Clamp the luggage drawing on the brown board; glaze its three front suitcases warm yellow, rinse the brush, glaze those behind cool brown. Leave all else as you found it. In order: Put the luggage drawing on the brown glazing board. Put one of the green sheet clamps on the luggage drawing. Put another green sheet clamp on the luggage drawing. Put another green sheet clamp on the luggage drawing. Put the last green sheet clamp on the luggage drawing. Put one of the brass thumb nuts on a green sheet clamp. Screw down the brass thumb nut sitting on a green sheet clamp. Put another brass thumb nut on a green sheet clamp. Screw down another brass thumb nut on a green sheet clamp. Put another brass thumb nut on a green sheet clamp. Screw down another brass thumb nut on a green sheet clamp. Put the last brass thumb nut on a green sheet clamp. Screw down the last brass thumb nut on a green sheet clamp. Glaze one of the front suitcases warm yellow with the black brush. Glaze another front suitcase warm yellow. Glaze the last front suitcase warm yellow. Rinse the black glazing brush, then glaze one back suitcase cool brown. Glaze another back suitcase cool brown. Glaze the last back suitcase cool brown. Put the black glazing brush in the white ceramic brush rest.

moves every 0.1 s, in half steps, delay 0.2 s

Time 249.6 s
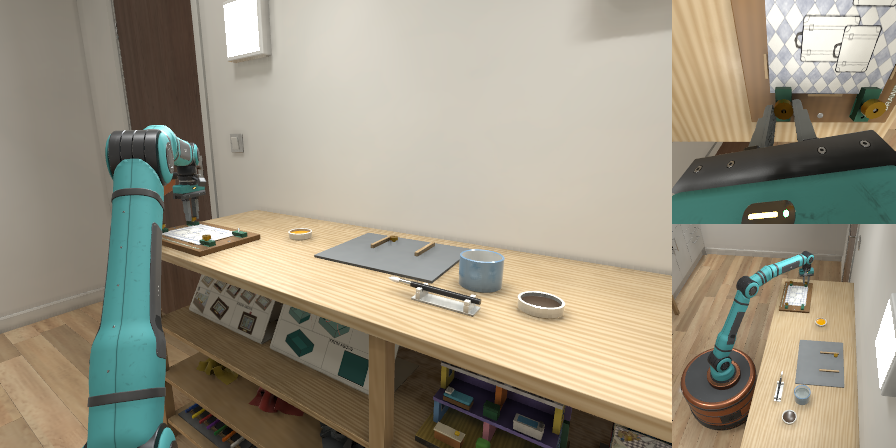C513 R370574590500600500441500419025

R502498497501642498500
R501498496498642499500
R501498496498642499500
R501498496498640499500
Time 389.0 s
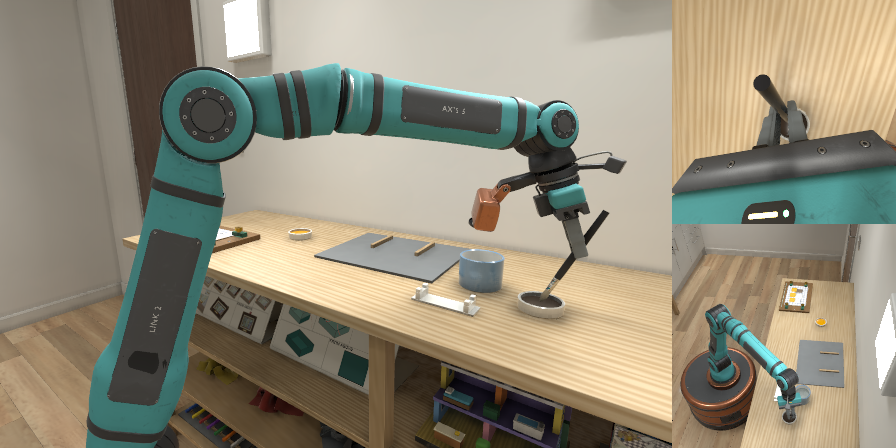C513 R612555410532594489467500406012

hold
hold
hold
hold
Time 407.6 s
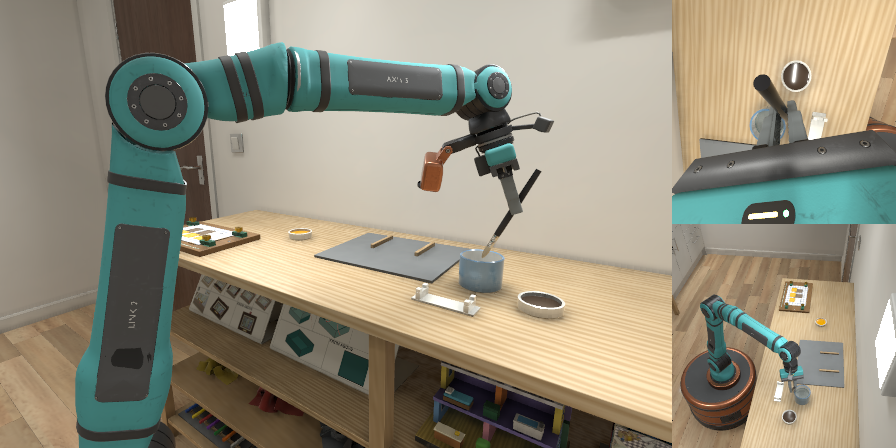C513 R594538423532594489467500406012

R573552446
R546550465
R526542480
R509524492
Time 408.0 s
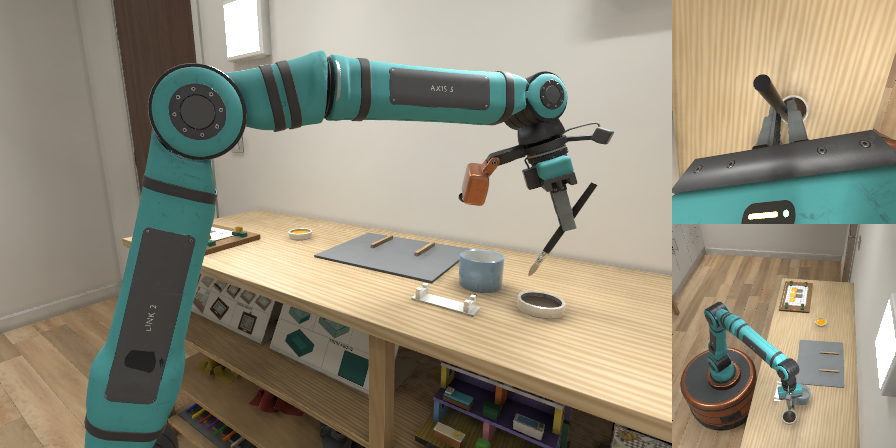C513 R609544413532594489467500406012

hold
hold
hold
R497496500
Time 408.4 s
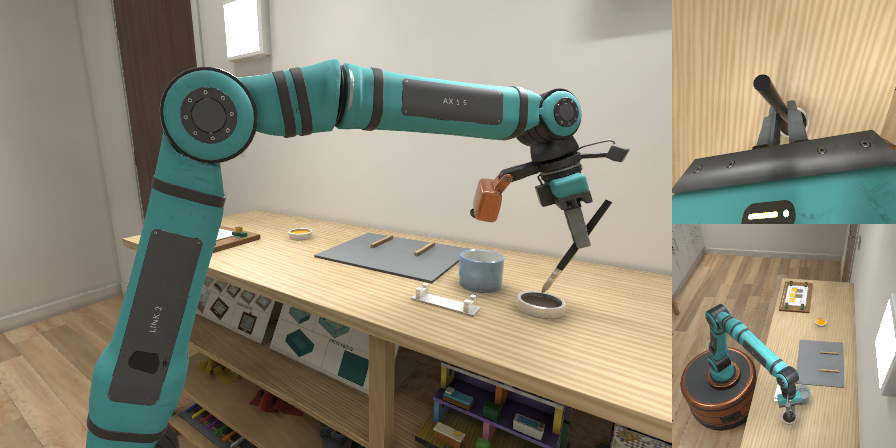C513 R612550410532594489467500406012

hold
hold
hold
R495496503
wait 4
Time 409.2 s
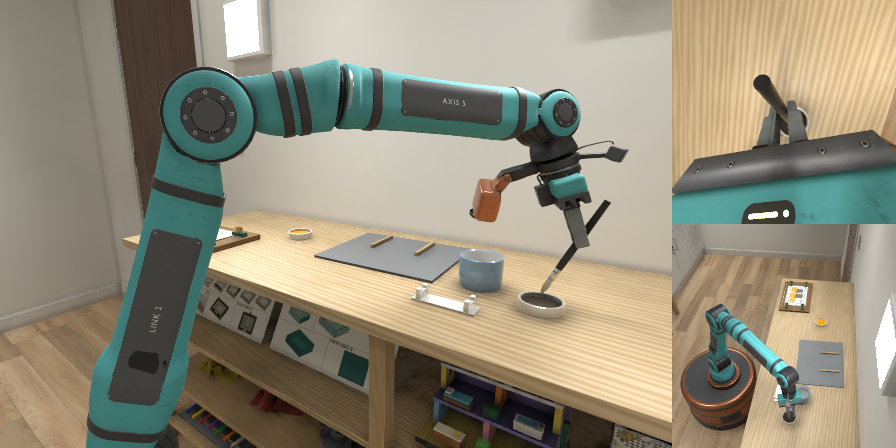C513 R612550411532594489467500406012

R497502500
R496510499
R497520498
R497528498
R497526498
R496522499
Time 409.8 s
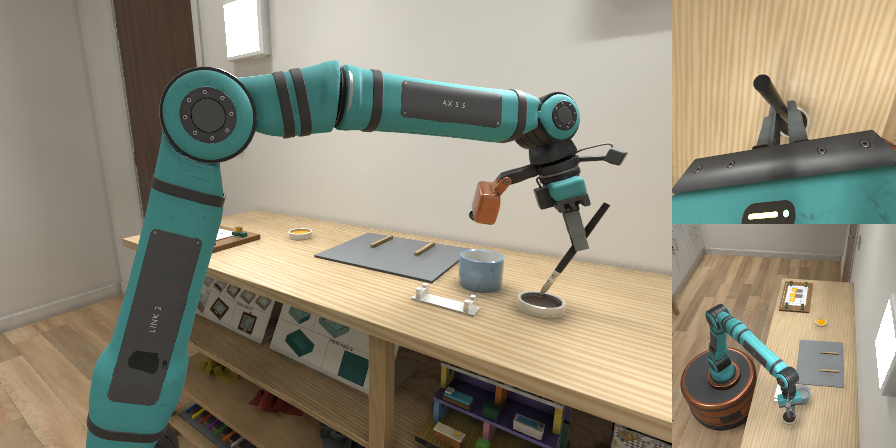C513 R612552411532594489467500406012

R498510503
R500504510
hold
hold
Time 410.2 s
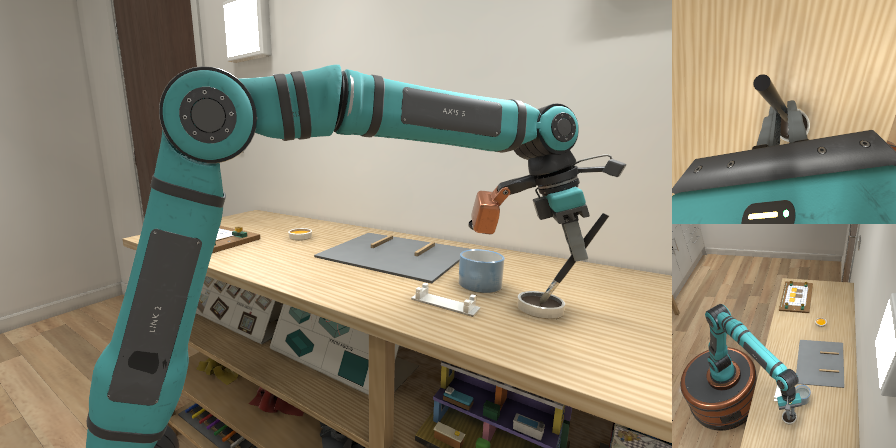C513 R612556411532594489467500406012

R499496502
hold
hold
hold
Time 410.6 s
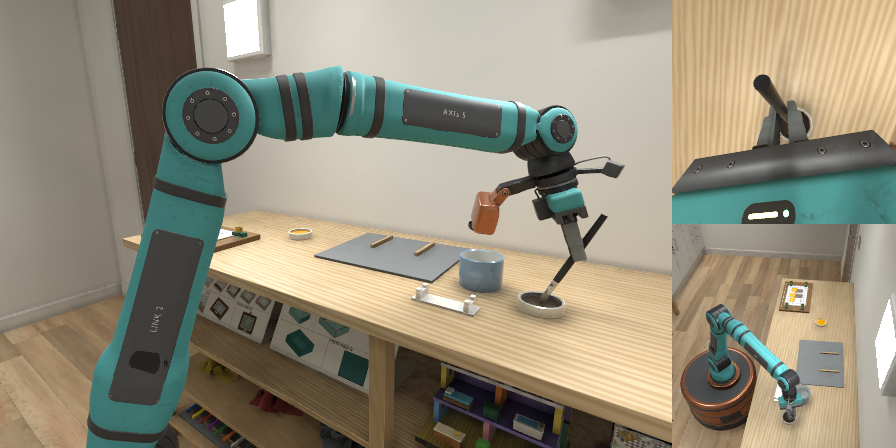C513 R612556412532594489467500406012

R497484500
R494470501
R483452509
R465440521
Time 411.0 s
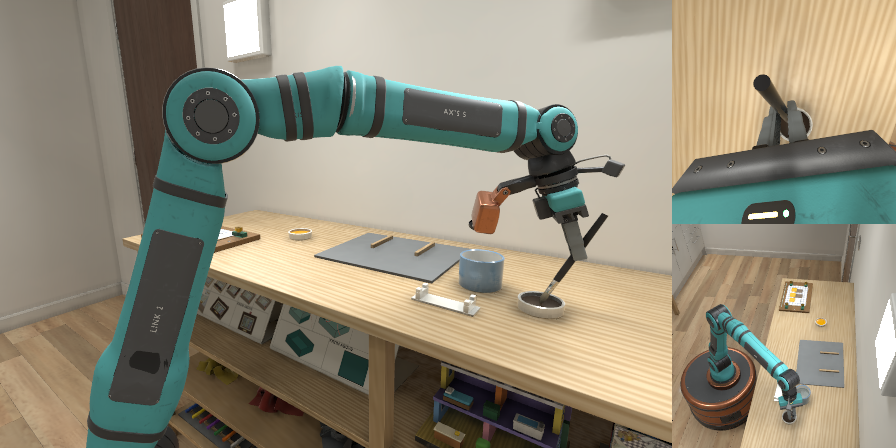C513 R612555412532594489467500406012

R437434537
R416432551
R398436562
R390446569
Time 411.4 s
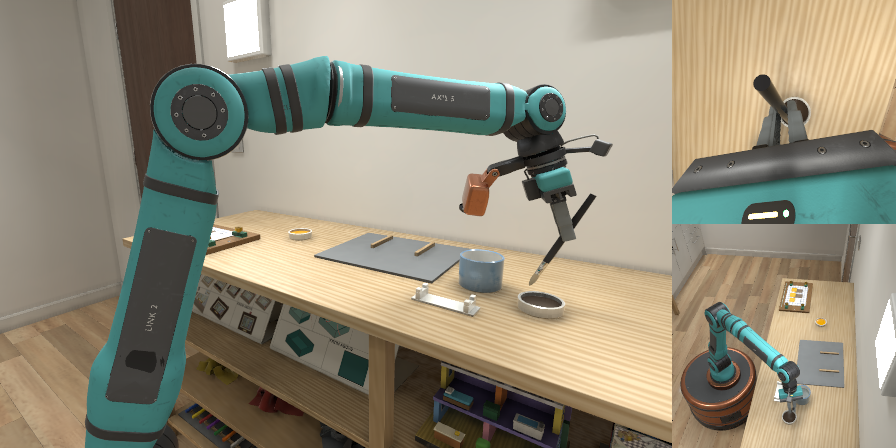C513 R604545417532594488467500406012

R385458572
R381468574
R378478574
R378488574
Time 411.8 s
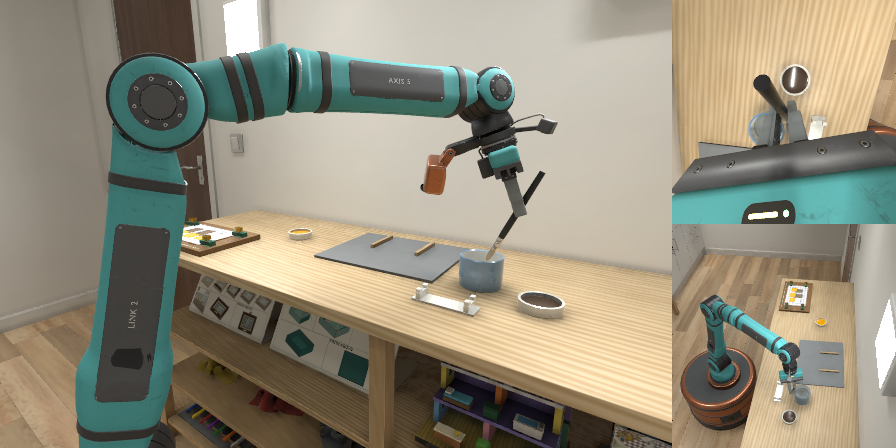C513 R588538427533594488467500406012

R379492575
R379494575
R378496574
R378496574
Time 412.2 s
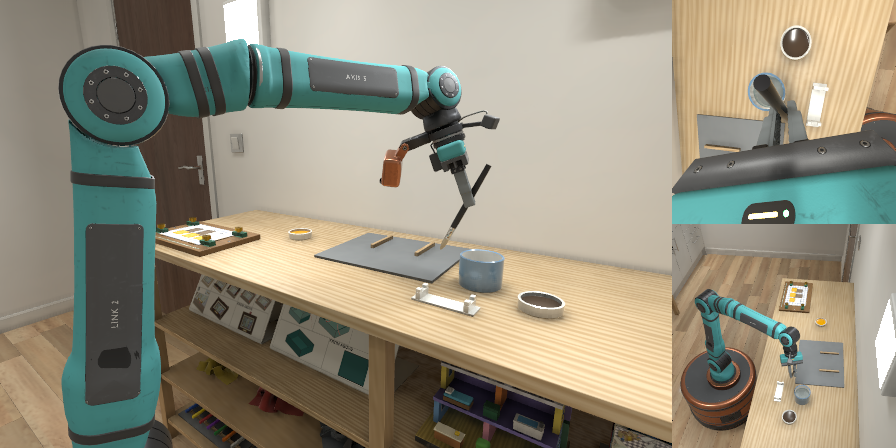C513 R566536441533594488467500406012

R378496574
R379496575
R379496575
R379498575
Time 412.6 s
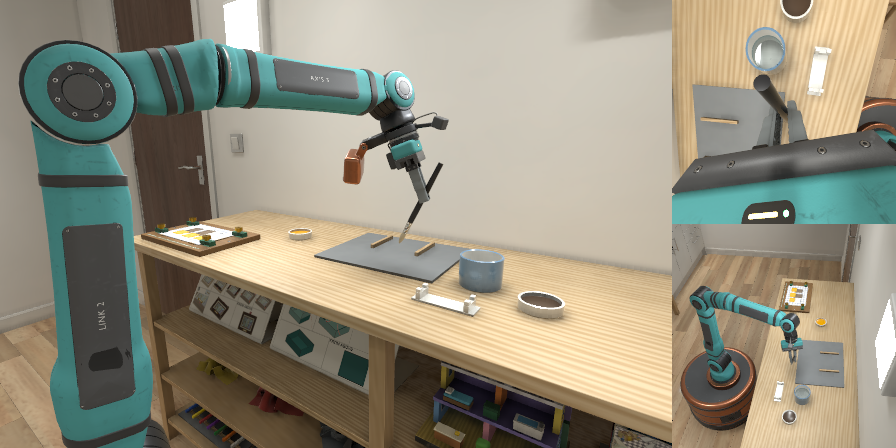C513 R548536452533594488467500406012

R378496574
R378496574
R378496574
R379496575
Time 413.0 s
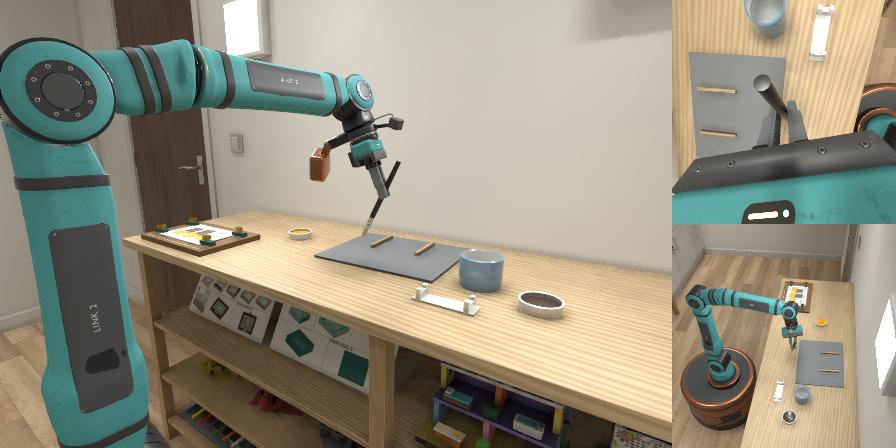C513 R526535466533594488467500406012

R379496575
R379498575
R379498575
R379498575
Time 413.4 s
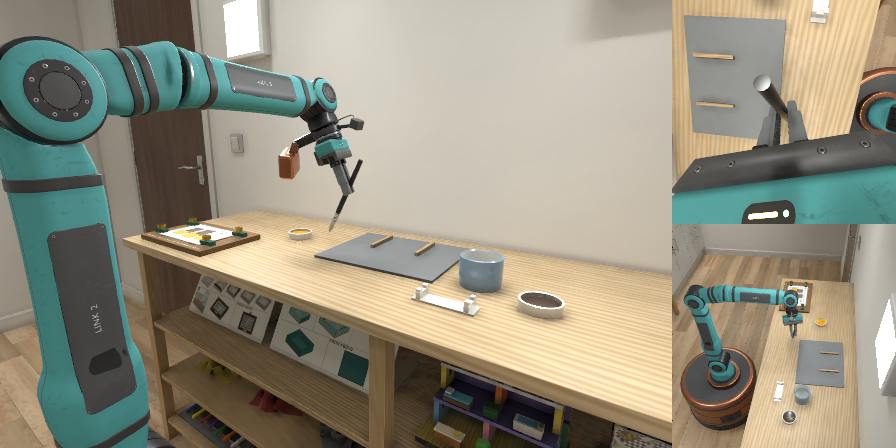C513 R506535479533594488467500406012

R379496575
R379496575
R379496575
R379496575
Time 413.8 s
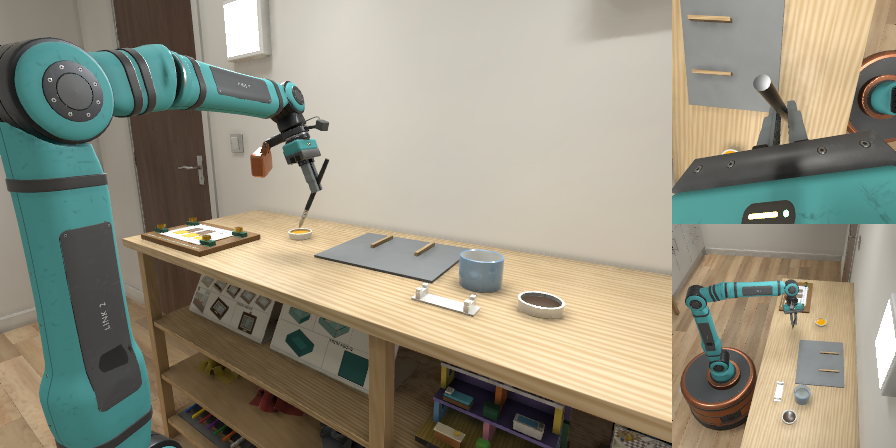C513 R488535490533594488467500406012

R378496574
R378498574
R379498575
R381498574
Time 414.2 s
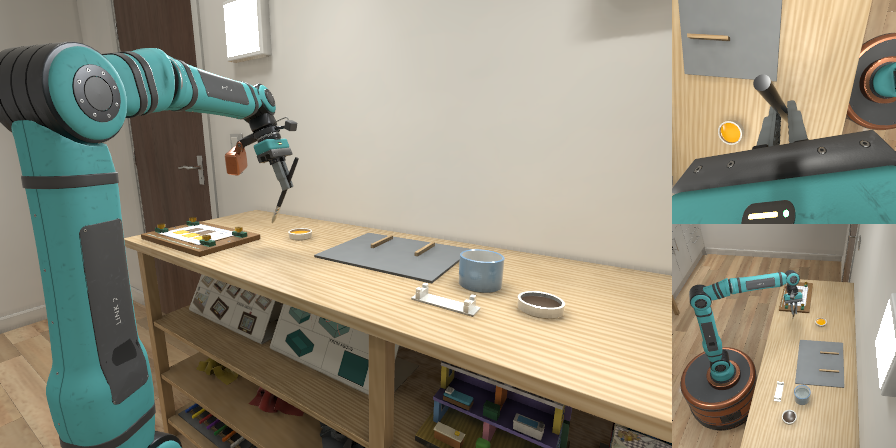C513 R466534505533594488467500406012

R381500574
R381506574
R381514574
R382526572
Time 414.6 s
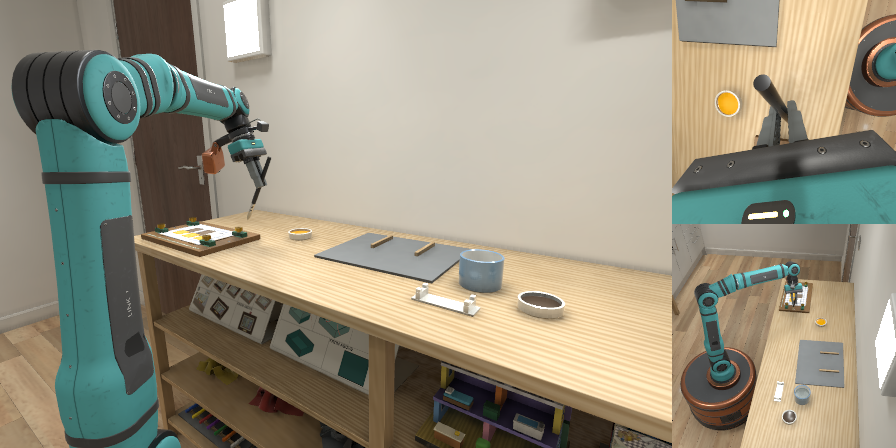C513 R446535517533594488467500406012

R386540570
R391552567
R403560561
R415558553
